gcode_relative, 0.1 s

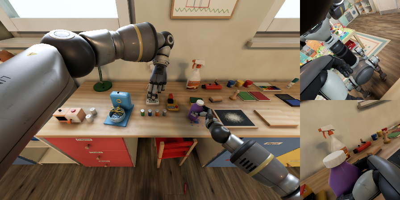R 668 -286 93, 74 55 -39, 62 -78 8, 50, tips 13 9 105, 17 72 105, 4 71 105, -11 71 102, -23 73 92. L 589 -12 284, -3 9 -100, 99 -16 -4, 52, tips 13 -7 104, 20 -72 106, 5 -71 105, -8 -34 55, -18 -33 50. Camera 252 0 551, 74 0 -67, 0 -100 0

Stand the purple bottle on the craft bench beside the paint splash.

T1 G91 G1 X-0.5 Y-0.4 Z-1.8 A0.0 B0.0 C0.0 S35.0
